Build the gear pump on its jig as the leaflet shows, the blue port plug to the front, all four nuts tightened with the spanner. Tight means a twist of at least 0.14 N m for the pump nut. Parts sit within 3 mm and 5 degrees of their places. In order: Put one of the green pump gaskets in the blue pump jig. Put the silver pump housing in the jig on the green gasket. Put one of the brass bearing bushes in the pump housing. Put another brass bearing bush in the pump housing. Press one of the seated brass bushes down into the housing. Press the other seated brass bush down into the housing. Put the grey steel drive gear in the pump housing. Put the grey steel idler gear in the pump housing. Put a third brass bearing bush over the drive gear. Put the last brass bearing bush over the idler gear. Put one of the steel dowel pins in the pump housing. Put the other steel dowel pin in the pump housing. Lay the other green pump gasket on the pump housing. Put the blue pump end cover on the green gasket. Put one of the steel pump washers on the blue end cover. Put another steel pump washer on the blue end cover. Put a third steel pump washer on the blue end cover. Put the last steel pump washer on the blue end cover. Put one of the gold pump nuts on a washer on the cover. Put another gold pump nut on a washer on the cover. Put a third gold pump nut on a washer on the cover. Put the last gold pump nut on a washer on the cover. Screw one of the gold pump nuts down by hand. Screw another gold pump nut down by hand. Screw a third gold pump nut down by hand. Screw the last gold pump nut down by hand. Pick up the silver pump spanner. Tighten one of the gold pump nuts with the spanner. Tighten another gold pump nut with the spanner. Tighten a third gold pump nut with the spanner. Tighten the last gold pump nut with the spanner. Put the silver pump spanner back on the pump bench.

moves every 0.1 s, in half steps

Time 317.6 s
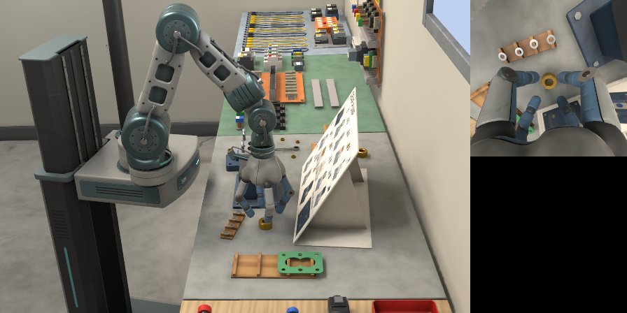C526 R507714604500600499599500514054t500463657i536500657m500537657r464500658e462593603

R500500500500514500500
hold
hold
R500518500500500500500e510512498
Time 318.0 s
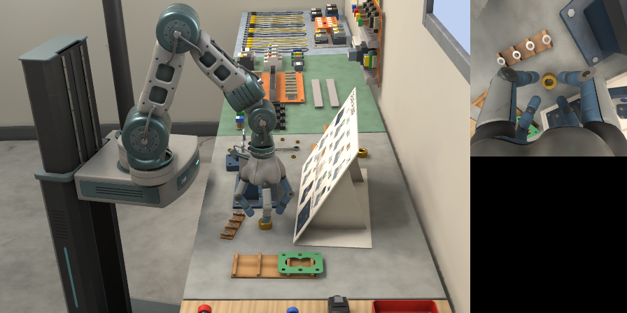C526 R507715604500600499600500508054t500463657i536500657m500537657r464500658e462593603

R501534502502502499500
R500538500
R502530499
R500518500500500500500
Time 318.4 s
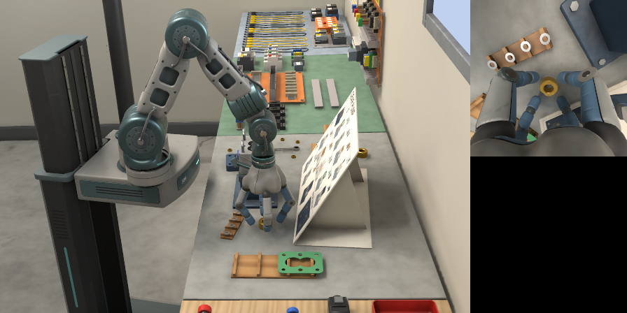C526 R507722604500600500600500507054t500463657i536500657m500537657r464500658e468596603

hold
hold
hold
Rt500512500i489500500m500488500r512500500
Ri488500500
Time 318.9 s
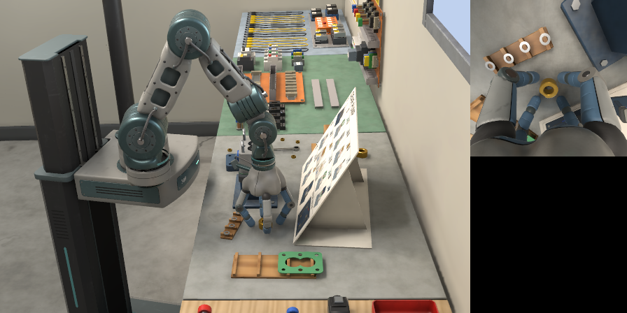C526 R507722604500600500600500507050t500466658i534500657m500534657r466500658e468597603

Rt500508500i492500500m500492500r508500500
Rt500503499i494500498m500494498r506500498
Rt500506497i491500496m500491496r509500496
Ri490500496m500490496r510500496
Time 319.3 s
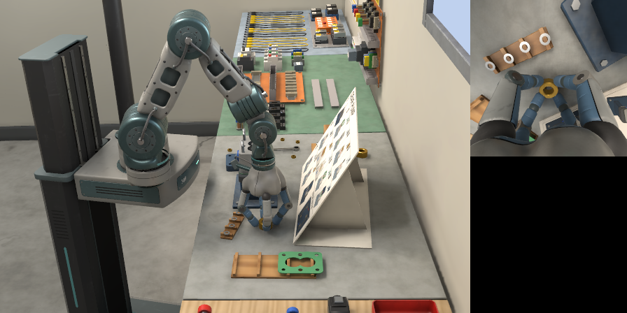C526 R507722604500600500600500507033t500474657i526500657m500526657r476500657e468597603

hold
Rr507500497
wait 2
R500480500
R501454502
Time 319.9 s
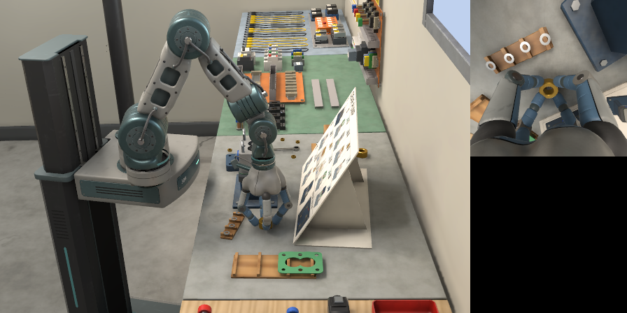C526 R507721604500600500600500507032t500475657i525500657m500525657r477500656e467596603

R499424509500502500500
R498402520500504500500
R497388538501504502500t500507497i489500495m500489495r509500496
R495384554501506502500t500508497i487500495m500487495r511500495
